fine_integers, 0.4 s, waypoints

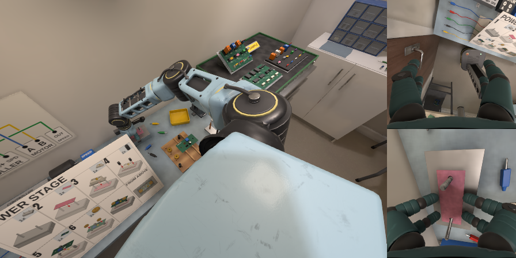R 565 -248 836, 19 -8 -98, -89 40 -20, 36, tips 19 -28 112, 19 25 111, -19 25 111, -19 -28 112. L 410 411 1269, 0 0 -100, 0 -100 0, 112, tips 19 66 131, 19 -66 131, -19 -66 131, -19 66 131. Base. Head -60 56. Camera 86 -60 1495, 28 -49 -83, -86 -50 0
56457,-24761,83614,-16347,25347,-2536,3646,1857,-2764,11191,1857,2503,11136,-1857,2537,11148,-1857,-2757,11185,40989,41111,126867,31400,2,-11,11170,1860,6610,13104,1857,-6611,13102,-1857,-6610,13103,-1857,6613,13101,0,0,0,-10450,9738

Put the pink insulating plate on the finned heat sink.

56323,-24727,83589,-16301,25321,-2689,6834,1857,-3564,11791,1857,5539,12169,-1857,5421,12170,-1857,-3507,11785,41174,41082,126839,31393,2,-35,11170,1860,6610,13104,1857,-6611,13102,-1857,-6610,13103,-1857,6613,13101,-11,0,0,-10447,9738
